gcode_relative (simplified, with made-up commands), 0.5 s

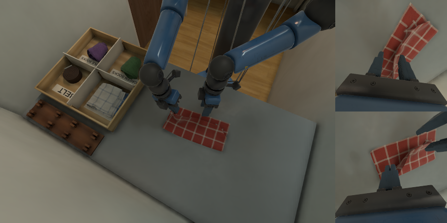R 426 -59 82, -5 36 -93, -8 93 36, 2. L 364 49 78, 22 3 -97, 85 48 21, 39. Base. Camera 664 74 731, -30 -22 -93, -50 86 -4

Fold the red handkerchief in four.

T1 G91 G1 X3.2 Y1.6 Z2.0 A0.4 B-0.2 C-0.2 S0.0
T2 G91 G1 X12.6 Y1.4 Z0.9 A3.0 B-4.0 C-18.5 S38.9
